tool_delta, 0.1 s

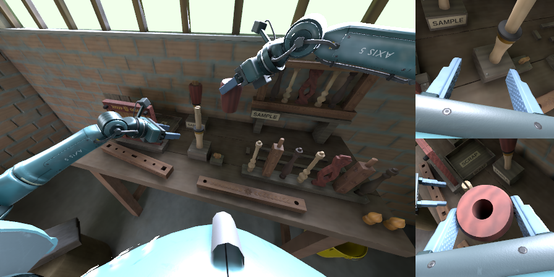R 77 173 440, -54 67 51, 70 2 71, 71. L -147 356 433, 57 59 57, 71 -1 -71, 65. Base. Camera 538, 0 67 74, 100 0 0

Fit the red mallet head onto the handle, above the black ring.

R505497506500500500491 L500500500 B500500500
